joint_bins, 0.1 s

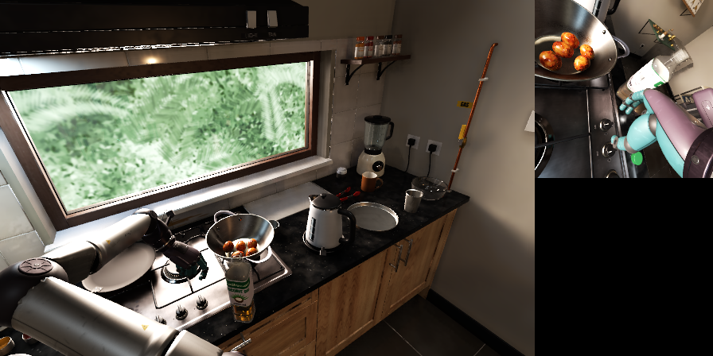R joints -41 69 -67 83 31 78 104, 531 -48 136, 2 6 -100, -62 -78 -6, 52, tips 15 14 125, 23 80 125, 6 80 125, -10 41 66, -22 39 60. Torso joints 786. Base. Camera -139 25 790, 77 -44 -46, -52 -86 -5

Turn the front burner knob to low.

131 131 129 125 132 134 140 139 128 128 128 128 128 128 128 128 128 128 128 128 128 128 128 128 128 128 128
